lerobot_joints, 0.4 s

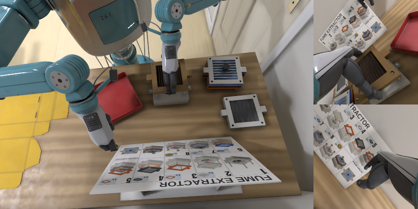R joints 108 48 -86 103 -119 86 -108, 597 -248 194, 0 -1 -100, 96 -30 0, 26, tips 15 18 124, 15 75 125, 7 44 74. L joints 86 29 -75 118 50 -82 55, 488 25 114, 0 0 -100, -87 50 0, 96, tips 16 22 117, 21 -117 117, 4 -116 119. Torso joints 225. Base. Camera 782 -166 705, -35 14 -92, 55 83 -9
{"right_j1.pos": 108.2, "right_j2.pos": 47.5, "right_j3.pos": -86.3, "right_j4.pos": 103.2, "right_j5.pos": -119.2, "right_j6.pos": 86.3, "right_j7.pos": -107.9, "right_grip.pos": 27, "right_thumb_x.pos": 15.1, "right_thumb_y.pos": 18.5, "right_thumb_z.pos": 124.1, "right_index_x.pos": 15.1, "right_index_y.pos": 75.4, "right_index_z.pos": 125.5, "right_middle_x.pos": 6.6, "right_middle_y.pos": 43.6, "right_middle_z.pos": 73.9, "left_j1.pos": 85.5, "left_j2.pos": 28.7, "left_j3.pos": -75.0, "left_j4.pos": 118.3, "left_j5.pos": 50.2, "left_j6.pos": -81.7, "left_j7.pos": 55.4, "left_grip.pos": 100, "left_thumb_x.pos": 16.2, "left_thumb_y.pos": 22.4, "left_thumb_z.pos": 116.9, "left_index_x.pos": 21.1, "left_index_y.pos": -116.8, "left_index_z.pos": 117.5, "left_middle_x.pos": 4.4, "left_middle_y.pos": -116.1, "left_middle_z.pos": 119.3, "t1.pos": 224.6, "forward.pos": 0.0, "left.pos": 0.0, "turn_left.pos": 0.0}

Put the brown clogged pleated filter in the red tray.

{"right_j1.pos": 108.2, "right_j2.pos": 47.5, "right_j3.pos": -86.3, "right_j4.pos": 103.2, "right_j5.pos": -119.2, "right_j6.pos": 86.3, "right_j7.pos": -107.9, "right_grip.pos": 27, "right_thumb_x.pos": 15.2, "right_thumb_y.pos": 18.4, "right_thumb_z.pos": 124.1, "right_index_x.pos": 15.2, "right_index_y.pos": 74.7, "right_index_z.pos": 125.5, "right_middle_x.pos": 6.6, "right_middle_y.pos": 43.6, "right_middle_z.pos": 74.1, "left_j1.pos": 89.8, "left_j2.pos": 27.6, "left_j3.pos": -71.2, "left_j4.pos": 118.0, "left_j5.pos": 55.9, "left_j6.pos": -85.8, "left_j7.pos": 54.8, "left_grip.pos": 100, "left_thumb_x.pos": 14.2, "left_thumb_y.pos": 5.4, "left_thumb_z.pos": 122.9, "left_index_x.pos": 20.4, "left_index_y.pos": -100.1, "left_index_z.pos": 123.4, "left_middle_x.pos": 4.5, "left_middle_y.pos": -106.8, "left_middle_z.pos": 121.5, "t1.pos": 224.7, "forward.pos": 0.2, "left.pos": 0.1, "turn_left.pos": 0.0}
